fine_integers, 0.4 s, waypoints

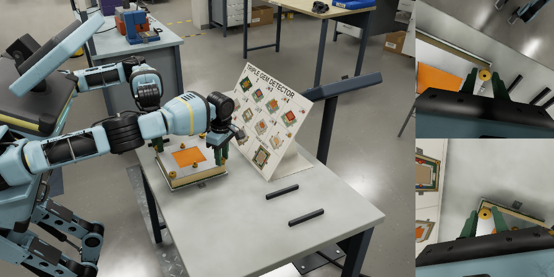R 679 -91 66, 0 0 -100, -65 -76 0, 33. L 458 31 66, 1 0 -100, -47 88 -1, 33. Base. Camera 554 -1004 749, 7 84 -54, 99 -12 -5
67865,-9112,6650,-29434,10858,-19,3275,45804,3091,6624,-7648,30362,-91,3313,0,0,0

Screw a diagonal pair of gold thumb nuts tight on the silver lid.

67852,-9104,6563,-31263,-2956,-22,3275,45743,3038,6632,-19991,24047,-127,3312,-42,28,0
